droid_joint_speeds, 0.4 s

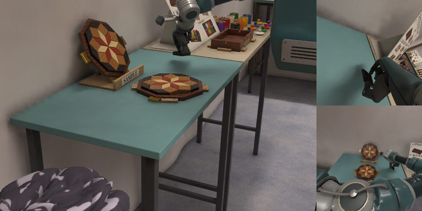R joints 89 70 -106 104 47 -83 89, 510 -419 42, -14 -13 -98, 64 -77 1, 11, tips 18 27 107, 18 64 108, 7 43 66, -10 40 59, -21 40 53. Torso joints 651. Base. Camera -24 1041 479, 37 -85 -39, -92 -40 1

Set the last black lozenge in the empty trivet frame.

[-0.07, -0.13, 0.06, 0.56, -0.05, -0.31, 0.30, 1.00, 0.000, 0.000, 0.000, 0.000, 0.000, 0.000, 0.000, 0.000, -0.006, 0.000, 0.002, -0.003, -0.001, 0.003, -0.004, 0.000, 0.000, 0.000, 0.000]
